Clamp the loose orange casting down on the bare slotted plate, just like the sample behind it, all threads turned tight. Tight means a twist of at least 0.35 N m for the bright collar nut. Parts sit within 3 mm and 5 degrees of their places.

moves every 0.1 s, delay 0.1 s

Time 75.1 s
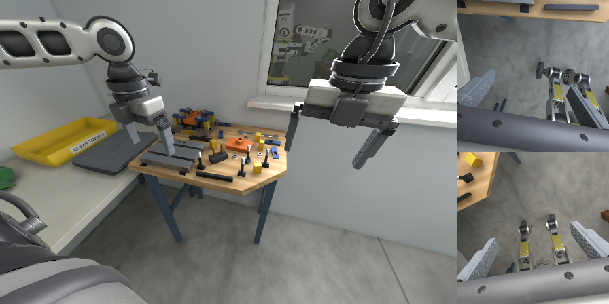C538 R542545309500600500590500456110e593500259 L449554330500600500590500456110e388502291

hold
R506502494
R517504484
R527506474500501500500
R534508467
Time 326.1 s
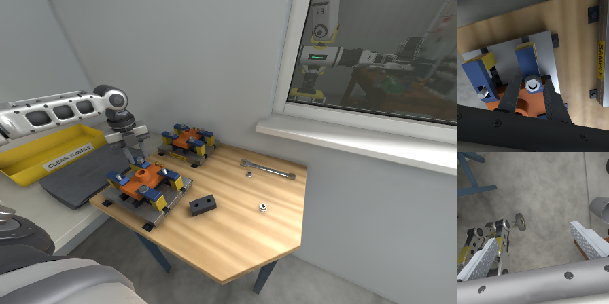C538 R616562236500600500587500450110e612534169 L419586355500600500565500576034e383529292

L500500500500444500500
L500500500500447500500
L500501500500462500500
L500501500501478500466
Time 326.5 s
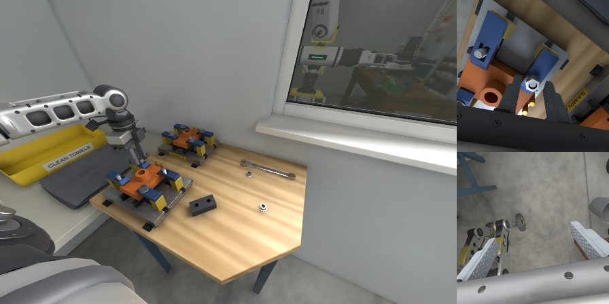C538 R616562236500600500587500450110e612534169 L419586355500600500498500600034e383529292

L500501500501489500500
L500500500500499500500
L500500500500521500500
L500500500500542500500
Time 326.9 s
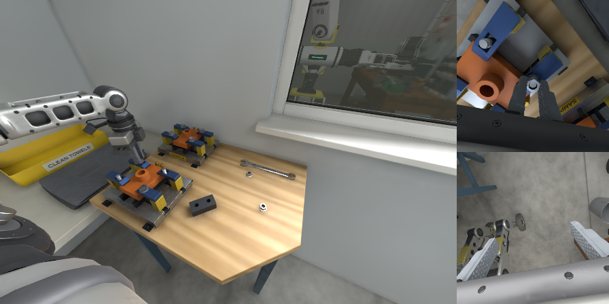C538 R616562236500600500587500450110e612534169 L419586355500600500501500600018e383528292

L500500500500552500500
L500500500500554500500
L500500500500555500500
L500500500500555500500
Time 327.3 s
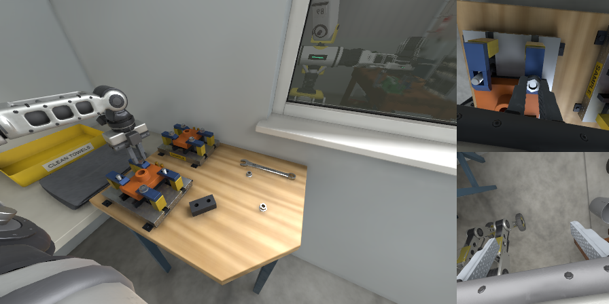C538 R616562236500600500587500450110e612534169 L419586355500600500572500570018e383528292

L500499500500554500500
L501499500500554500500
L501499500500554500500
L500500500500554500500
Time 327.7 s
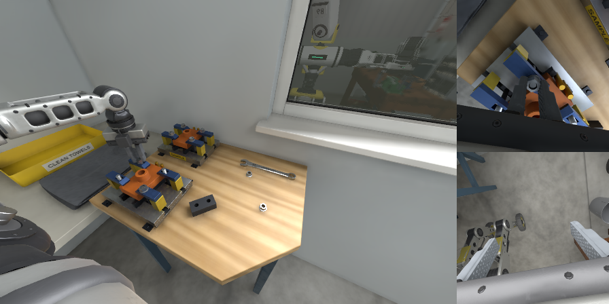C538 R616562236500600500587500450110e612534169 L419586354500600500600500497018e383528292

L500500500500554500500
L500499500500554500500
L500499500500554500500
L500499500500554500500
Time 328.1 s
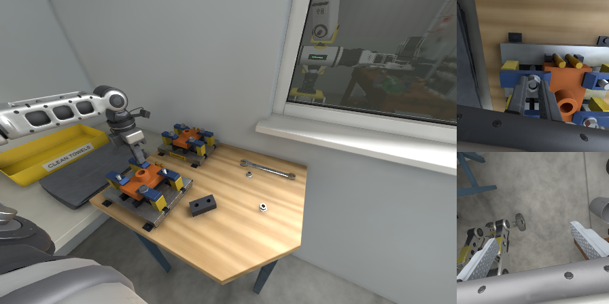C538 R616562236500600500587500450110e612534169 L419586354500600500567500426018e383528292

L500499500500555500500
L500500500500555500500
L500499500500554500500
L500499500500554500500
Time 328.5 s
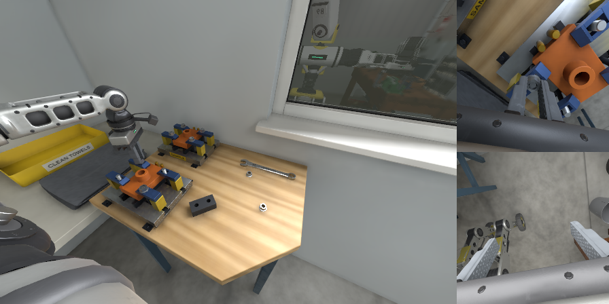C538 R616562236500600500587500450110e612534169 L419586354500600500493500400018e383528292

L500499500500554500500
L500499500500554500500
L500499500500554500500
L500499500500554500500
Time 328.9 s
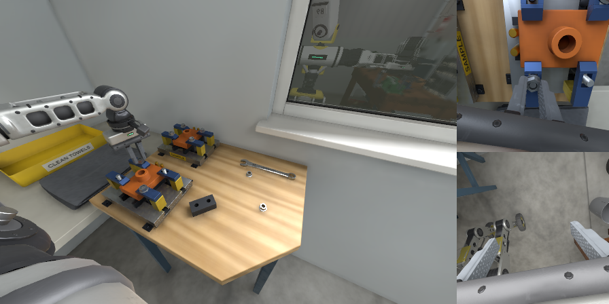C538 R616562236500600500587500450110e612534169 L419586354500600500423500436018e383529292

L500499500500554500500
L500499500500555500500
L500499500500555500500
L500499500500550500500
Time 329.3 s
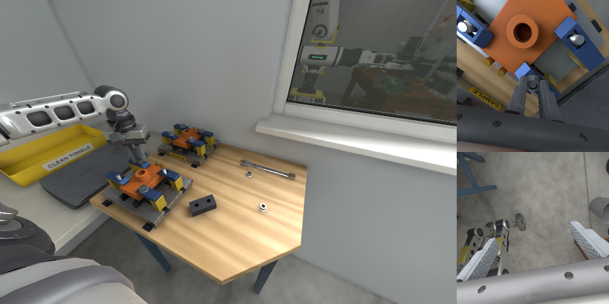C538 R616562236500600500587500450110e612534169 L419586355500600500401500512018e383529292

L500499500500531500500
L500499500500512500500
hold
hold
